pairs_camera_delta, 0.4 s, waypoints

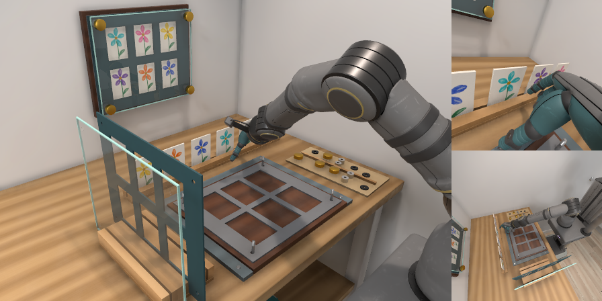R 32 -7 1008, -45 65 62, 26 -57 78, 54, tips 13 -6 104, 13 84 105, 5 37 62. Base. Camera 511, 2 -89 -45

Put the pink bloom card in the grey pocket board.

position x=+70 y=-43 z=+69 rotation rx=+9.3 ry=+4.8 rz=+29.8 grip=-1 thumb thumb_x=+0 thumb_y=+0 thumb_z=+0 index index_x=+0 index_y=+0 index_z=+0 middle middle_x=+0 middle_y=+0 middle_z=+0 | base forward=+0 left=+0 turn_left=+0.0
